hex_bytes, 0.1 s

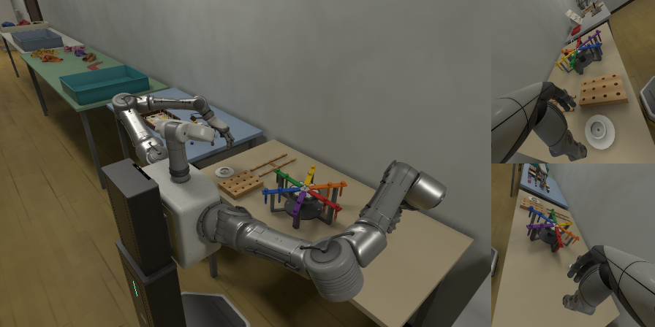R 434 704 785, 0 100 0, 0 0 100, 34, tips 14 26 134, 26 76 135, 7 75 136, -11 43 71. L -135 793 1478, 0 100 0, -94 0 34, 76, tips 11 -5 134, 26 -97 136, 7 -97 135, -11 -43 71. Base. Camera 952, 0 52 85, 100 1 0

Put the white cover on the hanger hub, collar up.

7FB7FE803800800800AD08008008008008008008008008008008008008137B78D6800804895457800800800800800800800800800800800800800800800
